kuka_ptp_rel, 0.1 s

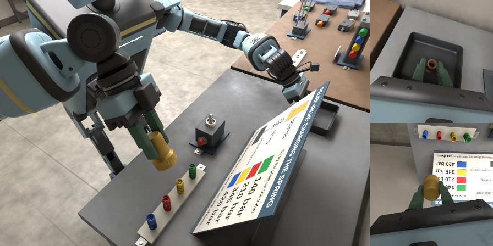R joints 135 45 -77 99 -97 94 -149, 581 -234 291, 48 2 -87, -35 92 -17, 35. L joints 83 48 -53 89 -145 65 47, 693 375 38, 70 14 -70, 18 -98 -1, 28. Torso joints 391. Base. Camera 837 -422 646, -50 52 -69, 74 67 -4

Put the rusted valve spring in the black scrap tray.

R: GRIP(0.0)
L: PTP_REL {A1 0.00, A2 0.07, A3 0.03, A4 0.15, A5 0.03, A6 0.08, A7 0.03}
L: GRIP(40.6)
